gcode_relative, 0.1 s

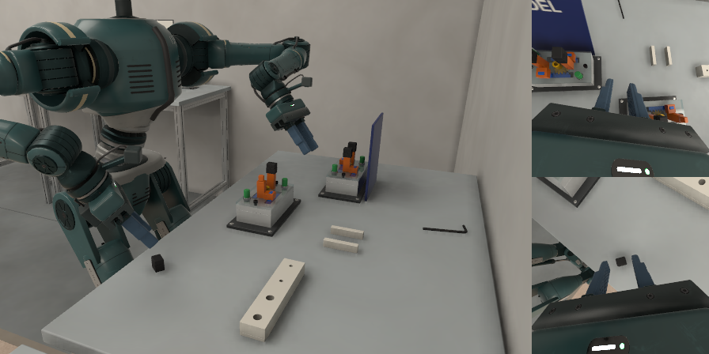R 356 -305 78, 31 49 -82, 84 -54 0, 40. L 469 136 144, 64 -6 -76, -10 -99 0, 26. Base. Camera 869 -778 438, -46 81 -35, 87 50 1

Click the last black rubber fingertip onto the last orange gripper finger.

T1 G91 G1 X-1.6 Y-0.9 Z-5.9 A0.0 B0.2 C0.8 S40.0
